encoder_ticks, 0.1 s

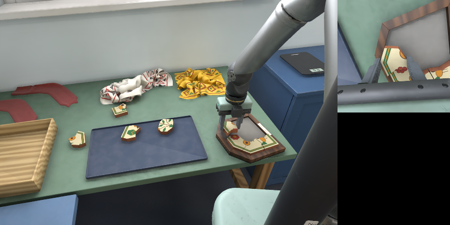R joints -1 29 21 125 -21 29 29, 423 137 59, 0 0 -100, 17 -99 0, 52. Torso joints 456. Base. Camera -227 289 650, 77 9 -63, 9 -100 -3
2031,2380,2286,3473,1815,2376,2373,52,456,0,0,2048

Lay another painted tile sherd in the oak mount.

2032,2383,2285,3477,1813,2365,2373,42,456,0,0,2048
